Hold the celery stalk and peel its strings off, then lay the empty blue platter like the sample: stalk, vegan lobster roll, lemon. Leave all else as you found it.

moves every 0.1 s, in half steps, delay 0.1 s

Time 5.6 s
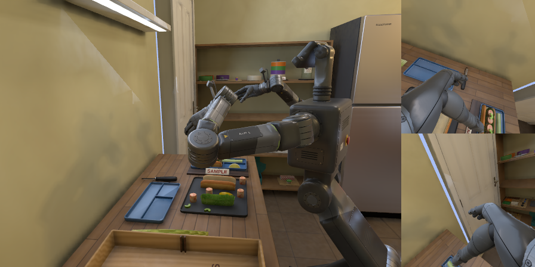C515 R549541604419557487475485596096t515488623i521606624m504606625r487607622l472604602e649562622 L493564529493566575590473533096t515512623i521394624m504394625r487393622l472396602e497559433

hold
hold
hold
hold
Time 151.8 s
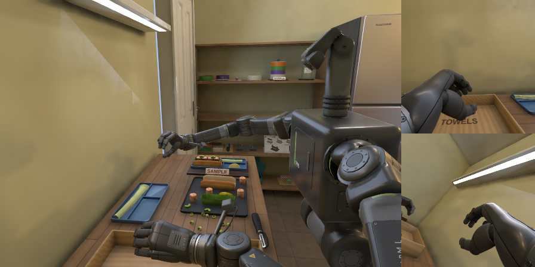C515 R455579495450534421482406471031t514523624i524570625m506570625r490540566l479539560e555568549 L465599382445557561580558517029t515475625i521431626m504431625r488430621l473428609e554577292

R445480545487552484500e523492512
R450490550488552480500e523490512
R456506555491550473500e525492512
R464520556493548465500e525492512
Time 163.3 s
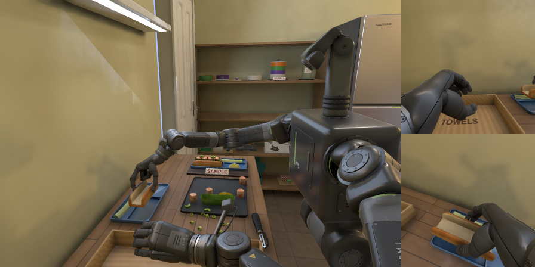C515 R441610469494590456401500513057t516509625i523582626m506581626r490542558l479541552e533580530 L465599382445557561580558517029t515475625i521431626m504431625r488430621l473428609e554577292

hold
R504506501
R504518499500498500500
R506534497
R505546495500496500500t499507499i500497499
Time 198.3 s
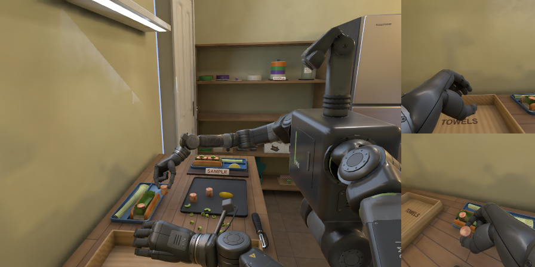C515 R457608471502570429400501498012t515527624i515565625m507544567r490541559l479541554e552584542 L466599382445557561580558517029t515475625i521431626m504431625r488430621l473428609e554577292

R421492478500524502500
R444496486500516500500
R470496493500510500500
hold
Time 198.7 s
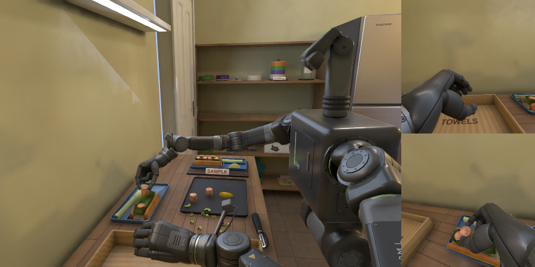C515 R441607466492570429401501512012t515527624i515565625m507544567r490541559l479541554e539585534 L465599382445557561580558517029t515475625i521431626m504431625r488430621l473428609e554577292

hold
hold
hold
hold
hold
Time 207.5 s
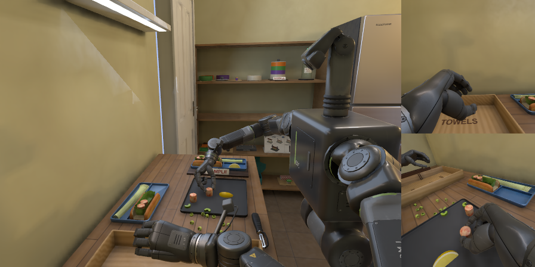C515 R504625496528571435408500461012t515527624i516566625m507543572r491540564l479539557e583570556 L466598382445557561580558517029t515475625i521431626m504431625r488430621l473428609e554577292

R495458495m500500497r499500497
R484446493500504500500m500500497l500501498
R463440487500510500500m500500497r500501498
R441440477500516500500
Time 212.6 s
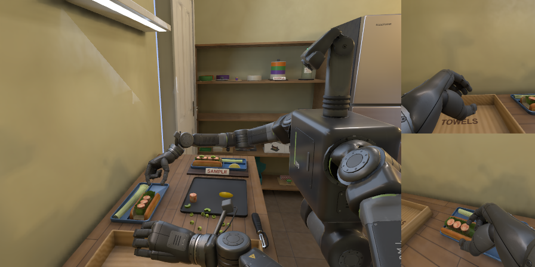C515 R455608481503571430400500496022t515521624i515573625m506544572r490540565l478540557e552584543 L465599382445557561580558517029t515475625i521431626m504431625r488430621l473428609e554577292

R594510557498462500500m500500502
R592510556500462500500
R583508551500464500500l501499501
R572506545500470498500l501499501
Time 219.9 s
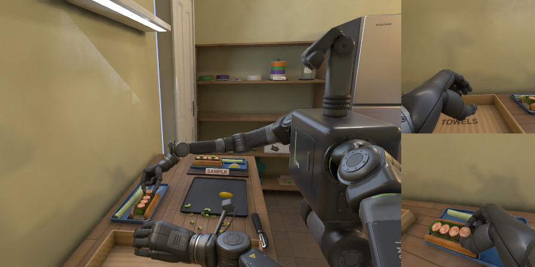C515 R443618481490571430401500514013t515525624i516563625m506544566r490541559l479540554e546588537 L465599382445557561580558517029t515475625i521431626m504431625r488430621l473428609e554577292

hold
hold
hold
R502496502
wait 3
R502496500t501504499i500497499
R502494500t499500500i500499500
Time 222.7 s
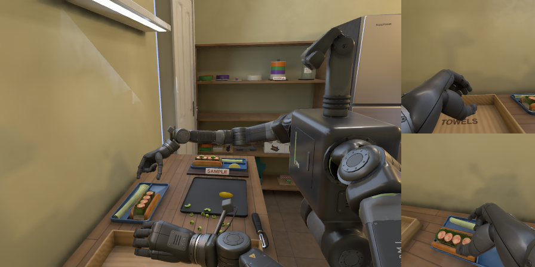C515 R443603483490571430401500514057t515498625i514597626m506544574r490540566l478539559e545581540 L465599382445557561580558517029t515475625i521431626m504431625r488430621l473428609e554577292

hold
hold
hold
R513500495504500499500t500508501i500496501
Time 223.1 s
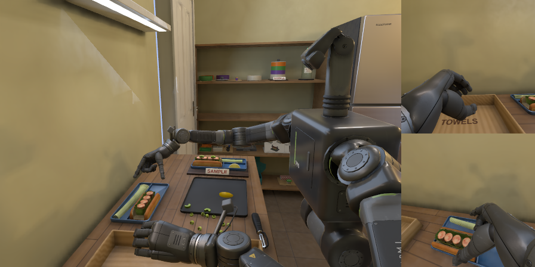C515 R443603483490571430401500514071t515488623i515604624m506544574r490540566l478539559e545581540 L465599382445557561580558517029t515475625i521431626m504431625r488430621l473428609e554577292

R531502490508504499500t500514501i500490501
R557506481518508497500t500514499i500488500
R582510472525510493500t500511494i500491498
R603514466533512490500t500511488i500491490
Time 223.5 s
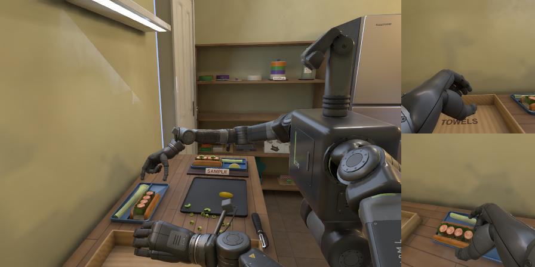C515 R453605480489578439402501518047t515505622i515590625m506544574r490540566l478539559e550579544 L465599382445557561580558517029t515475625i521431626m504431625r488430621l473428609e554577292

R613518462537514489500t501511485i501488483
R615518462539516489500t501510488i501490485
R615518460537516489500t500505494i500497493
R615518460537516489500t500502498i500497498
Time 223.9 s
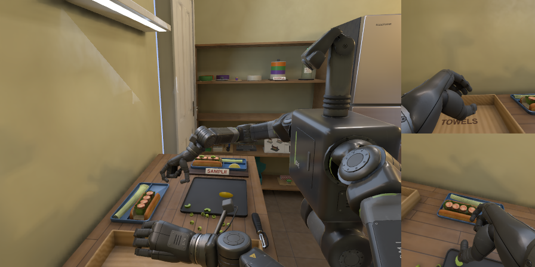C515 R475609473490591461404502530028t516518607i516577608m506544574r490540566l478539559e553578546 L466599382445557561580558517029t515475625i521431626m504431625r488430621l473428609e554577292

R615520460539514489500t500503499i500499499e460514471
R607518463537514489500t500505499i500497499m500500497r500501498l501500498e447520459 L500498500
R596516468533512490500t500501500i500499500m499500500r500500501l501500500e442526450
R573514476525510491500t500501500i500497500m500500499r500500499l500500499e450526452
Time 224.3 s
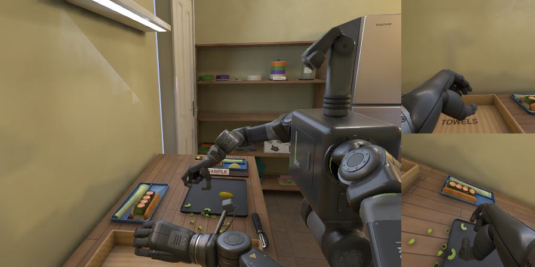C515 R496613467493598484408500539023t516521606i516575607m506544573r490540565l479539558e545583539 L466599382445557561580558517029t515475625i521431626m504431625r488430621l473428609e554577292

R546508485517506493500t500498500i500499500m500500501r500500501l500500501
R523504494m500500501
R509502496504500497500i500501500m500500501
R502500500
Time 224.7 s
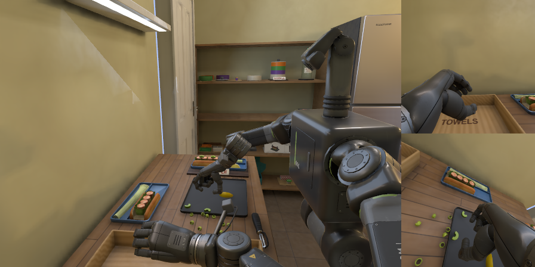C515 R502614465495600491409499542024t516520606i516574607m506543574r490540566l479539559e540585534 L465598382445557561580558517029t515475625i521431626m504431625r488430621l473428609e554577292

hold
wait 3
R500500502
R500502502
hold
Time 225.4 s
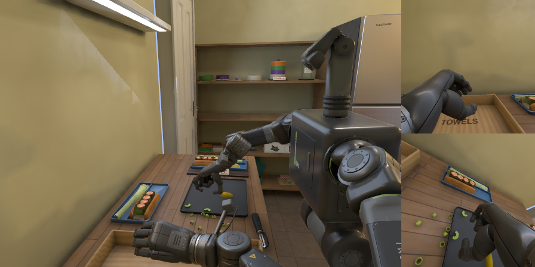C515 R502615465496600492409500542024t516519606i516575607m506544574r490540566l479539559e540585534 L465598382445557561580558517029t515475625i521431626m504431625r488430621l473428609e554577292

R500500500
hold
hold
R500508500500502500500
R500520498500504500500
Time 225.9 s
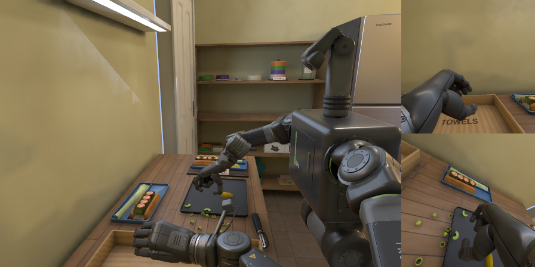C515 R502615465496600492409500542024t516519606i516575607m506544574r490540566l479539559e540585534 L465598382445557561580558517029t515475625i521431626m504431625r488430621l473428609e554577292

R499542496500508500500
R497554494500510500500
R497558496500508500500
R498548498500506500500
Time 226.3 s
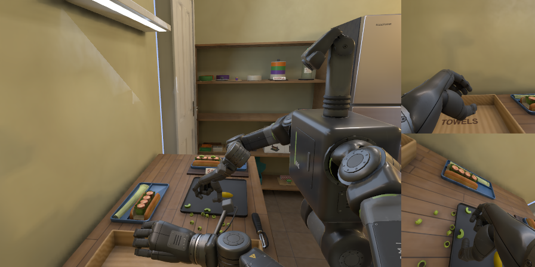C515 R501625464496600492412500547025t516519606i516575607m506544574r490540566l479539559e541591532 L465599382445557561580558517029t515475625i521431626m504431625r488430621l473428609e554577292

R500540498
R500534498
R500528500e504504501
R500522502
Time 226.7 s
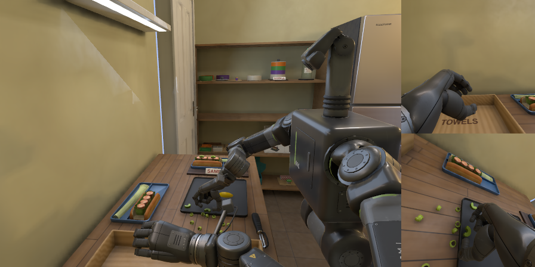C515 R501632463496600492412500548025t516519606i516575607m506544574r490540566l479539559e543593531 L466598382445557561580558517029t515475625i521431626m504431625r488430621l473428609e554577292

R500512502
Rt501500500
Rt501499501
hold
hold
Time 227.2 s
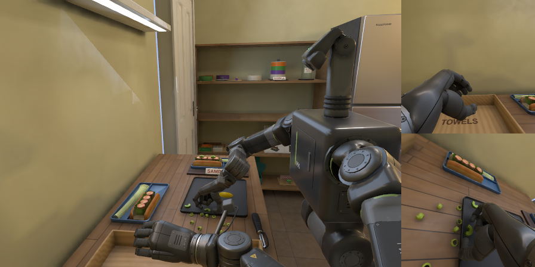C515 R501633463496600491412500548024t516520606i516575607m506544574r490540566l479539559e543593532 L466598382445557561580558517029t515475625i521431626m504431625r488430621l473428609e554577292

Rt501503501i501495500
Rt500504501
Ri500495501
Ri500495501
Ri501495500
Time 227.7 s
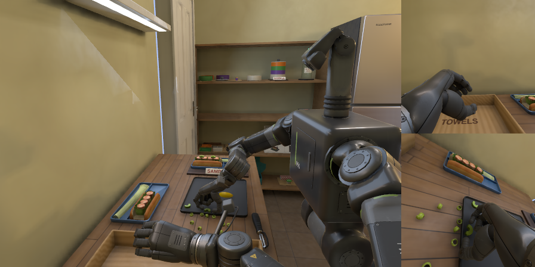C515 R501633463496600491412500548020t516522605i517570608m506544574r490540566l479539559e543593532 L466598382445557561580558517029t515475625i521431626m504431625r488430621l473428609e554577292

Rt501503501i501494499
Rt501503501i500494499
Rt501504501i500495500
Rt501502502i500498501
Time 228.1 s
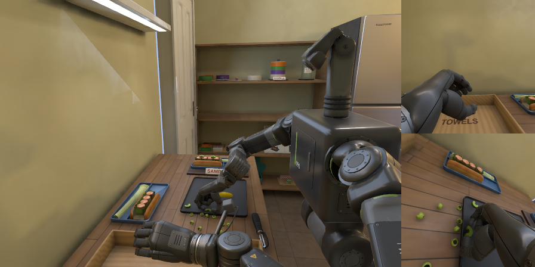C515 R501633463496600491412500548013t516525605i518563608m506543574r490540566l479539559e543593532 L466598382445557561580558517029t515475625i521431626m504431625r488430621l473428609e554577292

R498508502502502500500t500500501i500498499m500500499r500500499
R498502502m500500497r500500497l500500498
R498492502m500500497
R494478503502498500500t500501501i500497499m500500497r500500497l500500497
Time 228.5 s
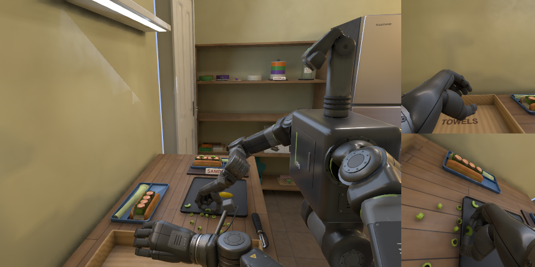C515 R501633463496600492413500549012t517526605i518562608m506543572r490540564l479539558e543593532 L466598382445557561580558517029t515475625i521431626m504431625r488430621l473428609e554577292

R490464502500492500500m500500497r500501498
R484462499500484500500t500502499l500501498
R473468499500474502500t500502499i500497499r500501499
R463478499500466500500
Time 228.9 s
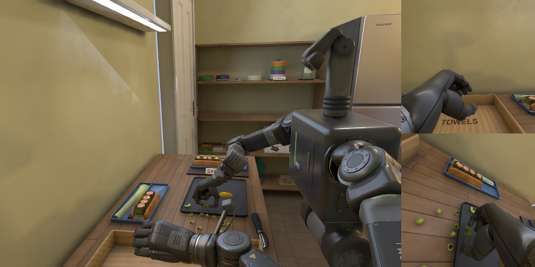C515 R499627463497600492409500542011t517526607i518562608m506543569r490541561l478540555e542591532 L465598382445557561580558517029t515475625i521431626m504431625r488430621l473428609e554577292

R457484500500460500500t500502499
R453486501500458500500
R455486498498458500500e506464523
R455484498498458500500
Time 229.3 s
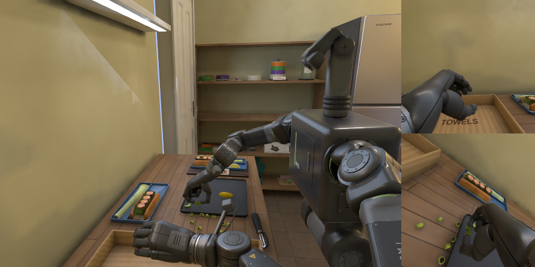C515 R489624463499600492401500513011t517527607i518562608m506543568r490541561l478540555e543583538 L465598382445557561580558517029t515475625i521431626m504431625r488430621l473428609e554577292

R455486498498458500500
R453486499500458500500
R455486498500458500500
R455486498500458500500
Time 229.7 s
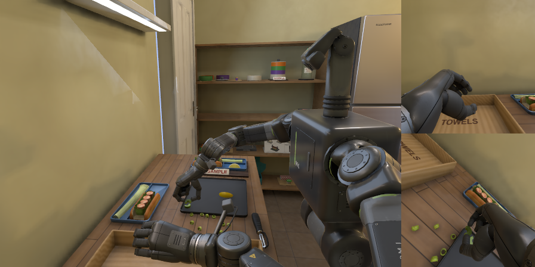C515 R481621462502600492401501487011t517527607i518562608m506543568r490541561l478540555e543579539 L465598382445557561580558517029t515475625i521431626m504431625r488430621l473428609e554577292

R455486498498458500500
R455486498498458500500
R455486498498458500500
R455486498500456500500
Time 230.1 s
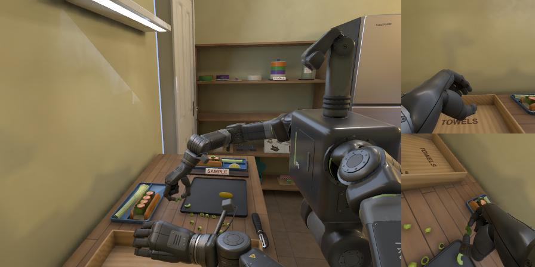C515 R472619462505600492409501460011t517527607i518562608m506543568r490541561l478540555e540576539 L465599382445557561580558517029t515475625i521431626m504431625r488430621l473428609e554577292

R455486498500456500500
R455484498500458502500
R457486498500458502500
R456486496500458500500
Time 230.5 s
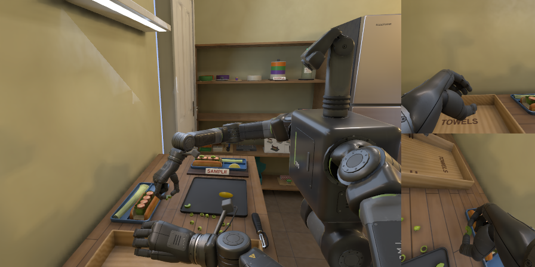C515 R463616462507600494424501435011t517527607i518562608m506543568r490541561l478540555e535574535 L465599382445557561580558517029t515475625i521431626m504431625r488430621l473428609e554577292

R455486496500456500500
R455486498500456500500
R455486498500458502500
R457486498500458502500
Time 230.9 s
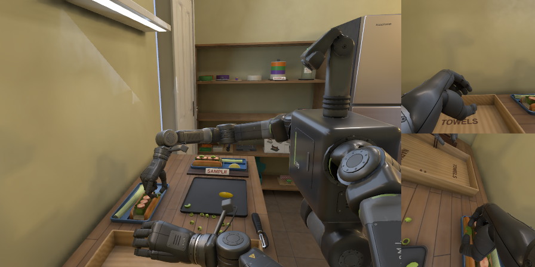C515 R453614461509600496449501414011t517527607i518562608m506543568r490541561l478540555e525573524 L465599382445557561580558517029t515475625i521431626m504431625r488430621l473428609e554577292

R457484498500458502500
R459486498500458500500
R459488500500462500500
R467488500500468500500
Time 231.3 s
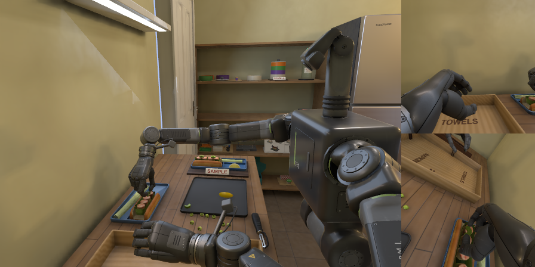C515 R444611461510599498475501403011t517527607i518562608m506543568r490541561l478540555e515569509 L465599382445557561580558517029t515475625i521431626m504431625r488430621l473428609e554577292

R480492500502478502500
R490494502502488502500
R496498503500494500500
hold
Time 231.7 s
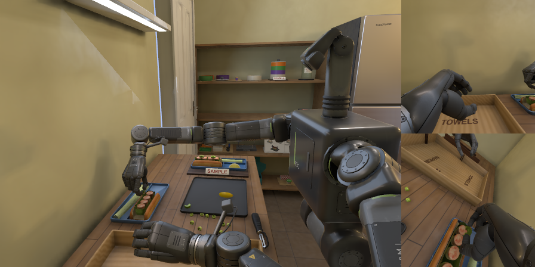C515 R441610460510600500486501401011t517527607i518562608m506543568r490541561l478540555e511566501 L465599382445557561580558517029t515475625i521431626m504431625r488430621l473428609e554577292

R502498502500500500500
hold
hold
hold
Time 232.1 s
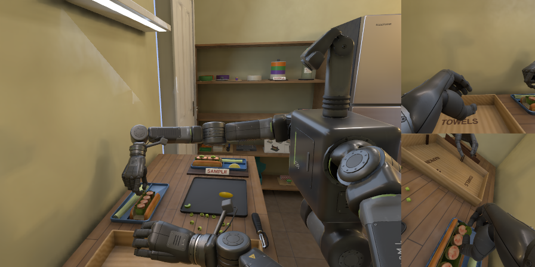C515 R441610460510599500486501401011t517527607i518562608m506543568r490541561l478540555e511565500 L465599382445557561580558517029t515475625i521431626m504431625r488430621l473428609e554577292

hold
R503498504
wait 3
R502500502500504500500
R502504502500510500500
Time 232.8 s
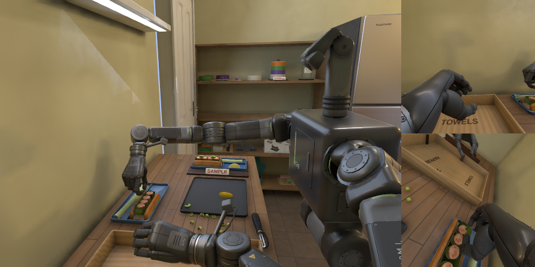C515 R441610461510599500486501401011t517527607i518562608m506543568r490541561l478540555e511566501 L465599382445557561580558517029t515475625i521431626m504431625r488430621l473428609e554577292

R504512501500518500500
R504518499500524500500e517516534
R504526501500524500500e516518532
R504530499498520500500e515518526
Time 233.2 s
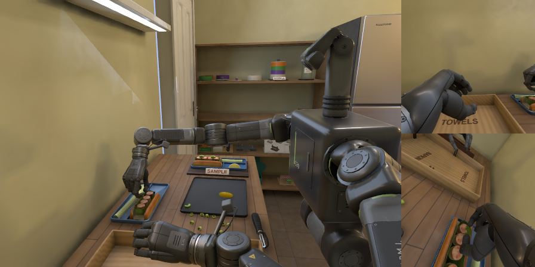C515 R441614460510599499472502404011t517527607i518562608m506543568r490541561l478540555e514569507 L465598382445557561580558517029t515475625i521431626m504431625r488430621l473428609e554577292

R504532499498514502500e509520517
R502526502
R502514502500502500500
hold
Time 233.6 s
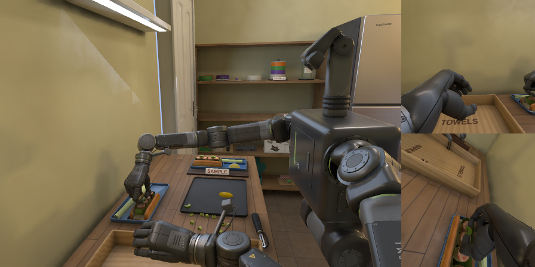C515 R441619460509600498466501406011t517527607i518562608m506543568r490541561l478540555e515571509 L465599382445557561580558517029t515475625i521431626m504431625r488430621l473428609e554577292

hold
hold
R502496500t500501499i500498499
Rt500499500i500499500
